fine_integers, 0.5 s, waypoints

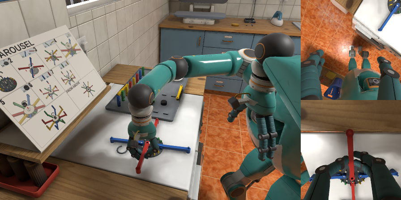R 604 -9 50, -1 0 -100, 88 -47 -1, 6, tips 0 -11 144, 12 12 146, -12 12 146. L 346 137 206, 0 0 -100, 0 -100 0, 126, tips 0 75 145, 12 -74 147, -12 -74 147. Base. Camera 707 483 589, -22 -82 -54, -97 26 -1
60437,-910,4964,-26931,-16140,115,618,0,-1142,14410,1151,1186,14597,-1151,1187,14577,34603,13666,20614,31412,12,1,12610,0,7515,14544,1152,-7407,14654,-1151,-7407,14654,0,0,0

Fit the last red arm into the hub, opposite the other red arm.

60459,-727,4110,-26900,-16132,7,0,0,622,13529,1151,-296,13984,-1152,-303,13952,34594,13606,20614,31413,9,-4,12610,0,7515,14544,1152,-7407,14654,-1151,-7407,14654,18,-67,0
